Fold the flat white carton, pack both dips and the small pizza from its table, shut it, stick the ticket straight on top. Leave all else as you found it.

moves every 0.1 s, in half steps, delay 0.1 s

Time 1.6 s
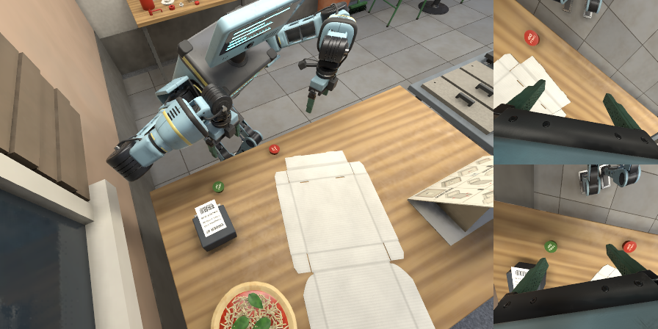C559 R474669370499600500563500577110e410637336 L563662414500600501564499577110e583621487

hold
R500496500 L500496500e503506497
R498484501e511504494 L500484500e508512491
R498470501e516500492 L498470501e508510488
R500460500e515490493 L500458500499500498500e504500486
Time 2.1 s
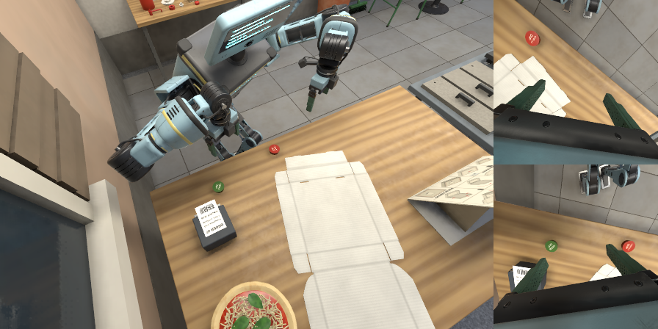C559 R473666370499600500563500577110e412637335 L562658414500600501564500577110e584623485

R500450500e517482496 L500448500e500494484
R501452502499500498500e516480497 L500450500e497488487
R500464500e509482498 L500466500e498486491
R500466500500500500500e507478499 L500468500e498482494
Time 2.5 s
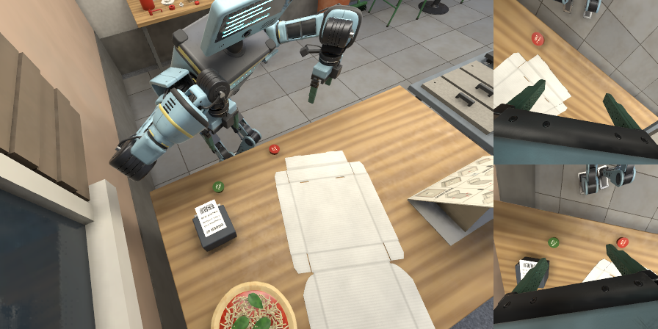C559 R473656370500600499564501577110e415633334 L562648414501600500564499577110e584621483

R500466500e506476501 L500464500e498480494
R500464500e507474499 L500462500e498478494
R500458500e507470499 L500458500e496476493
R500456500e508468501 L500456500e495474494
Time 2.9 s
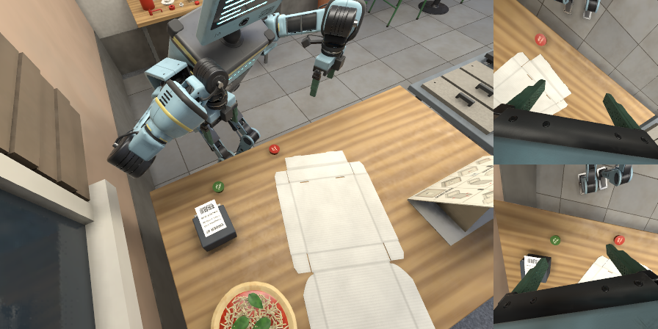C559 R473647370500600499564501577110e416627334 L562640414501600500564500577110e583616481

R500458500e508470501 L500460500e495476494
R500462500e504470502 L500464500e496478495
R502462499e500466503 L502462499e495472497
R502468499e498466504 L502468499e495470497
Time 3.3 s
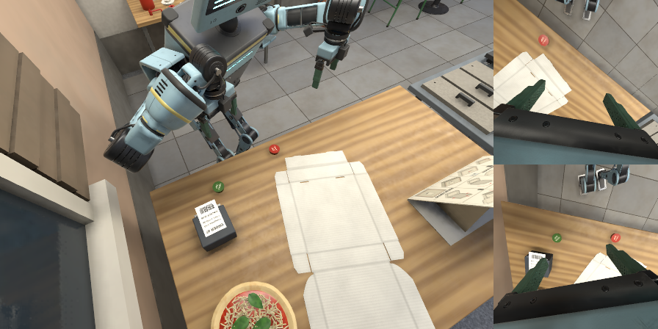C559 R474639370500600499564501577110e417620334 L562631414501600500564499577110e582610480

R500480500501500502500e493470504 L500480500e498474504
L500494500501500502500
L502502499
hold
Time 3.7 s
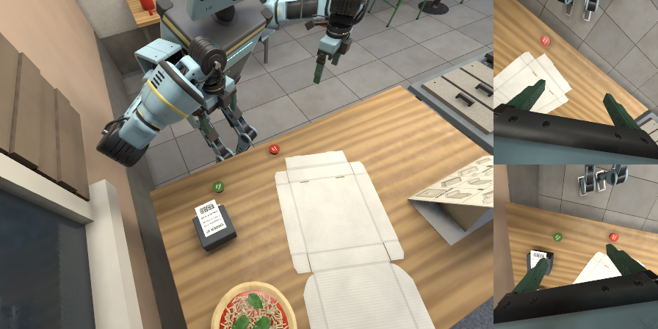C559 R474636370499600500563501577110e416617335 L563629414500600501564499577110e582607480

hold
hold
R541524487496504498460e517492499 L530530486498504494460e504494515
R579548474493508498460e534484498 L561564470497510490460e505488519
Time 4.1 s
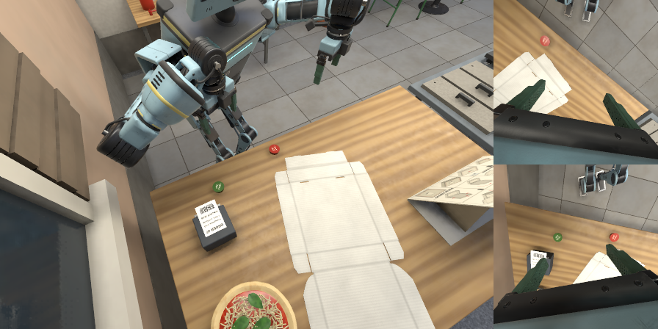C559 R476638369500600499565501576103e417616335 L564631412502600500565499576105e582607481

R596560465490508498460e547480497 L580578465497512490460e504488520
R596558465490508498460e556494498 L580576465495510491460e505506506
R593558468490508498460e566508498 L577574465495510491460e505524496
R593560468489508496460e568516498 L576576463495512488460
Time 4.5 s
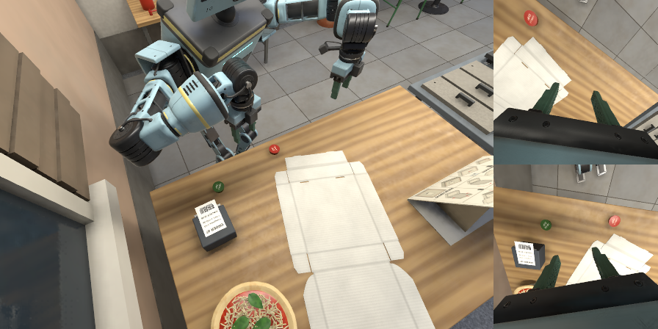C559 R497651362500600493569505572046e430615334 L581648405508600498571496571047e583608482

R594560467491508495460 L576576463495512488460
R594558467491510495469 L576576463495510488467
R594558467489510496500 L576576463494510489500
R594560469489508496500 L576578463494512489500
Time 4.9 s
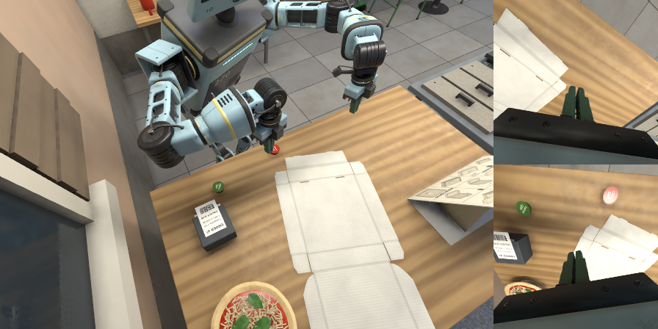C559 R517663355501599485574509567000e445619336 L597664398515599494576492565000e582617478

R594560469490508498500 L577578465495512488500
R593560468492508496500e573518523 L576578463495512488500
R594560467491508495500 L576576463495510488500
R594558467489508496500 L572570464495510488500
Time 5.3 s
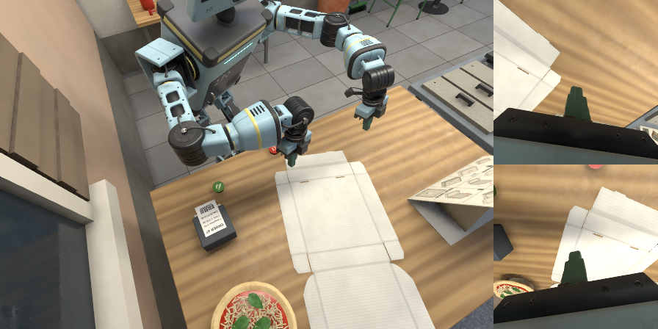C559 R536676348502598479578512561000e461624341 L614681390522597490580488558000e579626470

R594560469489508496500 L545546479
R587554470491508495500 L516516492
R553534482495506497500
R519512495 L500500500499500498500
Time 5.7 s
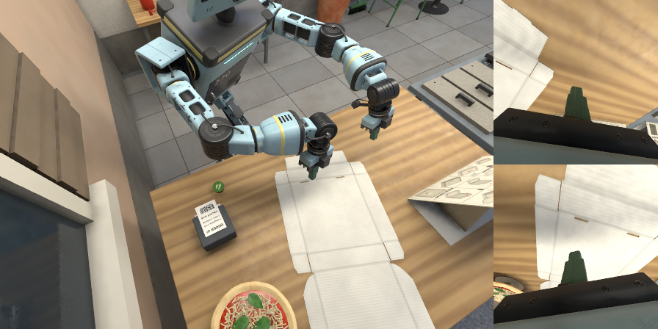C559 R553687342502596473582514556000e476630349 L619687388524596488582486556000e575630465

hold
hold
hold
B506502493
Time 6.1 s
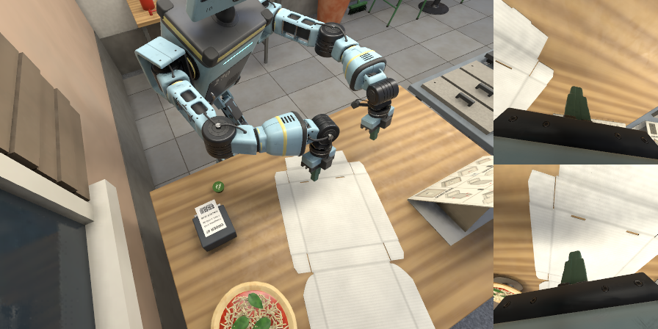C559 R553687342503596473582514556000e476630349 L620687388525596488581486556000e576630466

B517506482
L502502496 B529511469
B539514458
B548517448
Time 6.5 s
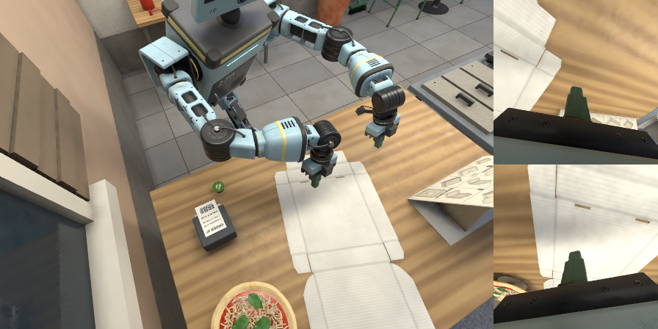C559 R553687331501596473586513549000e476630344 L622687370524596485586486549000e585630451

B555518441
B560519437
B562520435
B561520435
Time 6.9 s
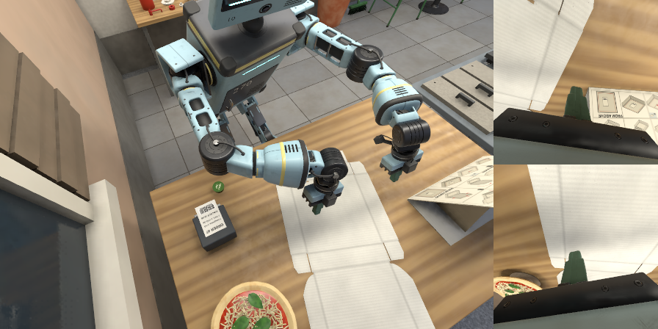C559 R548687304495596473594513532000e476630331 L624687330521596481594486532000e603630417

B558519437
B552517443
B544515452
B535512463
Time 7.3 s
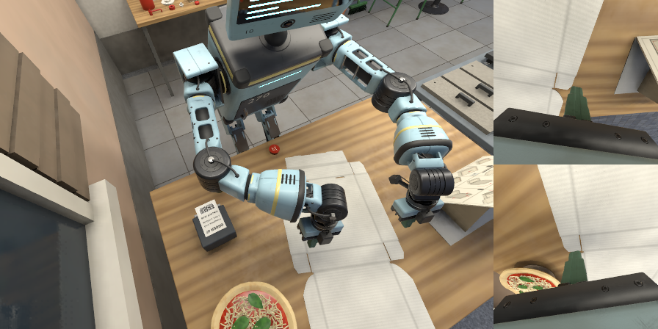C559 R540687281491596475598513516000e473630320 L619687293517596478598486516000e612630383

B524508474
B512504486
hold
hold
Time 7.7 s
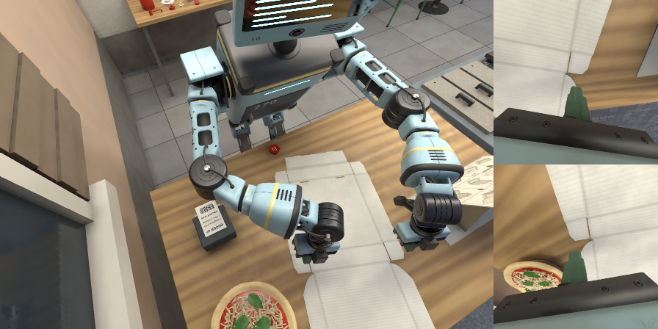C559 R536687274490596475599513511000e471630317 L616687283516596478598486511000e614630372

hold
hold
hold
hold
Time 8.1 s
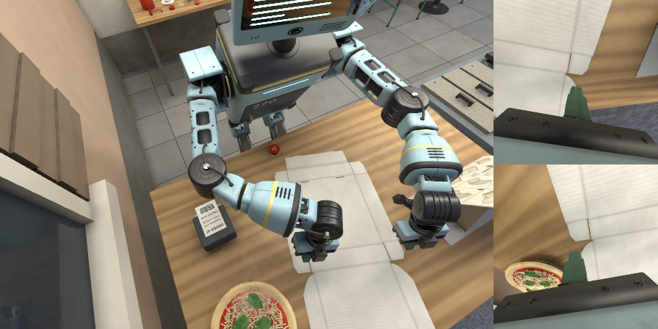C559 R536687275490596475598513511000e471630317 L616687283516596477598486511000e614630373

hold
R504534499 L505534503
R507568496500498500500 L511570504500498500500
R509586495 L515588503
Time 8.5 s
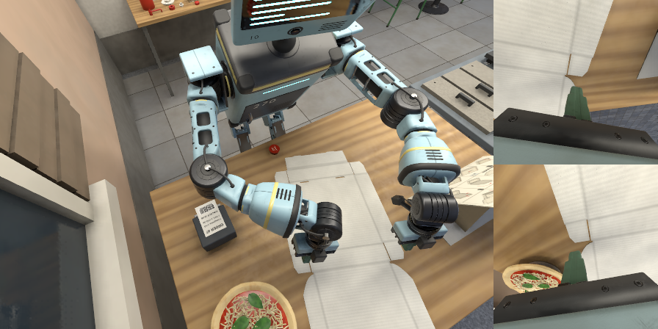C559 R537694275490596475598514511000e473634318 L617694284516596478598486512000e614634373

R508576494498498501500 L513580500
R504560499 L507562502
R503540500 L501540502
R500532500e503510503 L500530500
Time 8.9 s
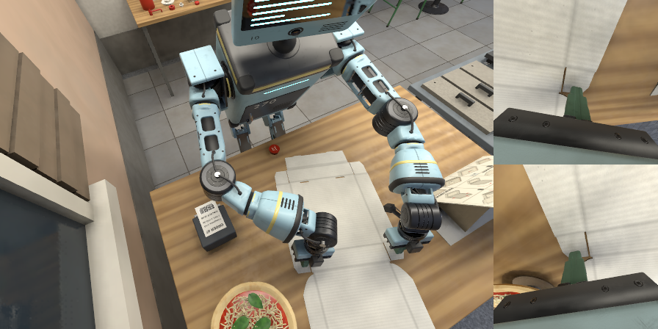C559 R538707274489596474598514512000e476641319 L619708284516596478598486512000e611641373

R500528500 L500528500
R500518500 L500520500
R500512500
hold
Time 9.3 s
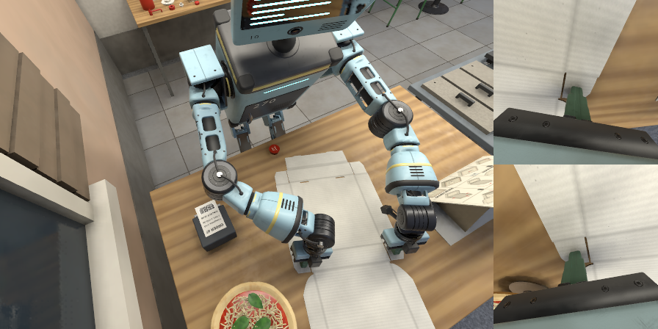C559 R538710274489596474598514512000e476642319 L618710284516596477598486512000e610643372

hold
R499510493502496499500 L498508507501496502500
R497508484502492499500 L493508514501492502500
R495506478500488500500 L490508519503488500500
R494508477498486501500 L488508523503486500500e525494511
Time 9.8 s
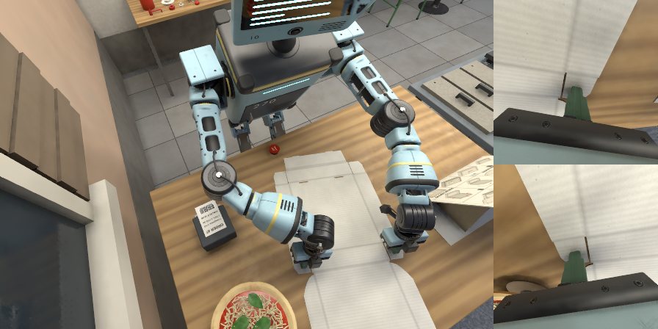C559 R538710272491596474598513516000e476642319 L618710286517596477598486516000e613643374

R494508474498484501500 L486508527503484500500e526492512
R494508474498484501500 L484508531501482502500
R494508474500482500500 L483508530501482502500
R495508475500482500500 L483510530503482500500
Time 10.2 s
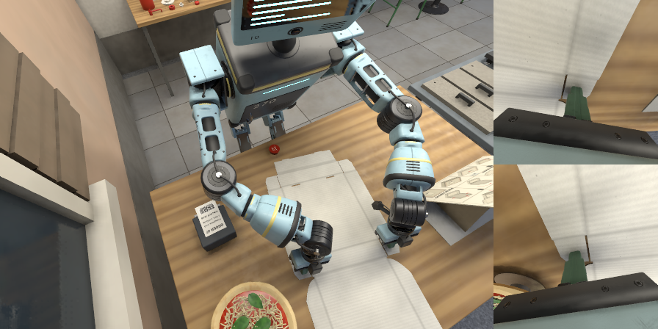C559 R537710268494596473595514528000e475642319 L615710291520596479595486528000e619641377

R497508477498484501500 L483508530503482500500
R496508480498486501500 L483510530503484500500
R497508484498488501500 L485508523503488500500
R497504487500490500500 L488506517504490502500
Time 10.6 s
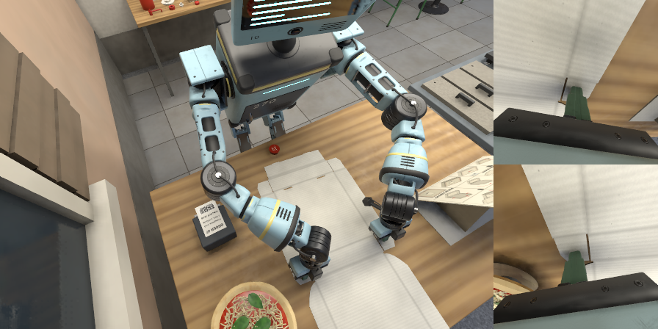C559 R537710264498596472591513539000e475642319 L612710296523596482591486539000e622641378

R498488494 L495490509
R499470506501498502540 L496470508503498503540
R501466546507500499540e474476493 L478462533504500507540
R500474588514500499540e460480492 L457470567509500514540
